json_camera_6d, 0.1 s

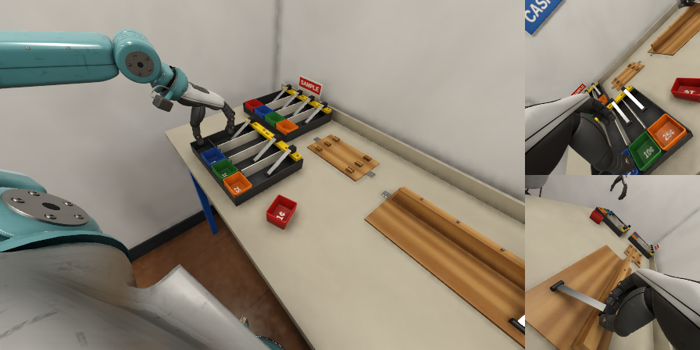R 572 202 373, 0 69 72, -60 -58 55, 16, tips 16 31 124, 21 62 125, 4 61 126. L -123 -107 518, 0 68 73, -80 44 -41, 69, tips 16 -5 124, 21 -88 125, 4 -89 126. Base. Camera 485, 0 -69 -72
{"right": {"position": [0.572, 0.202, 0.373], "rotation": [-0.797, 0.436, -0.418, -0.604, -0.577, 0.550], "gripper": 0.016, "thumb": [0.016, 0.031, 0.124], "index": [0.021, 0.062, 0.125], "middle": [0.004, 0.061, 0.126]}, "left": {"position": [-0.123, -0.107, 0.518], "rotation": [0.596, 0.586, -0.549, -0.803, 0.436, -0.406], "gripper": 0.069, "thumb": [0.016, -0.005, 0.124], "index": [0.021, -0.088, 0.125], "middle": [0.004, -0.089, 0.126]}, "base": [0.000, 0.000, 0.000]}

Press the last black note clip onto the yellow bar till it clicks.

{"right": {"position": [0.572, 0.199, 0.370], "rotation": [-0.802, 0.431, -0.413, -0.597, -0.581, 0.553], "gripper": 0.001, "thumb": [0.016, 0.040, 0.122], "index": [0.021, 0.055, 0.123], "middle": [0.005, 0.055, 0.124]}, "left": {"position": [-0.123, -0.107, 0.518], "rotation": [0.596, 0.586, -0.549, -0.803, 0.436, -0.406], "gripper": 0.069, "thumb": [0.016, -0.005, 0.124], "index": [0.021, -0.088, 0.125], "middle": [0.004, -0.089, 0.126]}, "base": [0.000, 0.000, 0.000]}
